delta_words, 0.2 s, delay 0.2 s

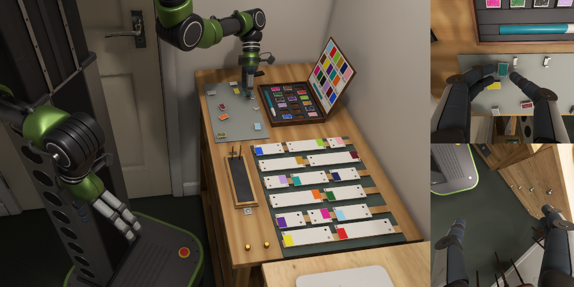R -207 684 435, 32 93 -17, 82 -36 -44, 126, tips 0 -75 146, 12 74 147, -12 74 147. L 138 846 1117, 0 100 0, 4 0 -100, 25, tips 0 21 145, 12 -20 146, -12 -21 147. Base. Camera 1708, 2 71 70, 100 -2 0

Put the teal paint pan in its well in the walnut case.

R right 0i500500500m500500500 L left 1 down 12 away 4 tipaway 0 open 1t500500500i500500500m500500500
